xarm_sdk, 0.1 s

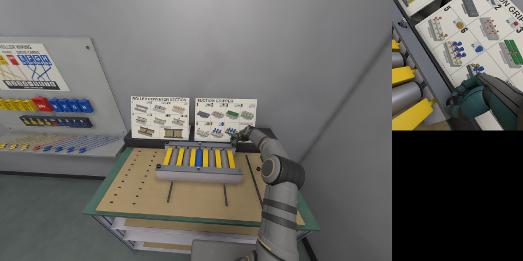R 679 -46 121, 4 1 -100, 97 26 4, 15, tips 14 26 104, 19 54 105, 3 53 105. Base. Camera 26 164 714, 80 5 -60, 6 -100 0
arm.set_servo_cartesian([678.7, -45.6, 120.6, 177.8, 0.2, 104.9])
arm.set_gripper_position(158)
arm.move_thumb(13.9, 25.9, 104.4)
arm.move_index(18.8, 53.7, 105.1)
arm.move_middle(2.9, 53.1, 104.7)
base.move(0.0, 0.0, 0.0)

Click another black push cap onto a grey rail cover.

arm.set_servo_cartesian([678.8, -45.3, 123.4, 177.9, 0.1, 104.9])
arm.set_gripper_position(8)
arm.move_thumb(14.4, 35.6, 101.6)
arm.move_index(17.3, 47.4, 103.2)
arm.move_middle(3.4, 49.6, 103.3)
